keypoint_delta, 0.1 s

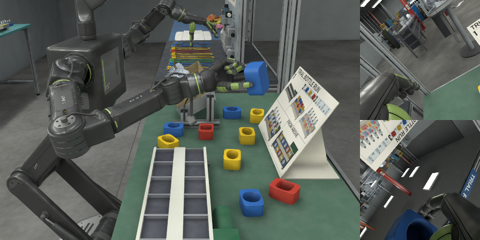R 189 285 942, 83 -17 -53, 51 -15 84, 53, tips 17 12 125, 23 81 125, 6 80 125, -10 43 56, -22 42 51. L 100 317 1652, 31 95 4, -94 31 -12, 96, tips 15 12 123, 21 -106 124, 4 -106 125, -13 -107 122, -28 -104 102. Base. Camera 654, -1 39 92, 100 2 0

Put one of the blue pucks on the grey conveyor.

R498509477495579504490568468t500525496i499487498m500488498r500500500l500500500 L500500501 B500500500
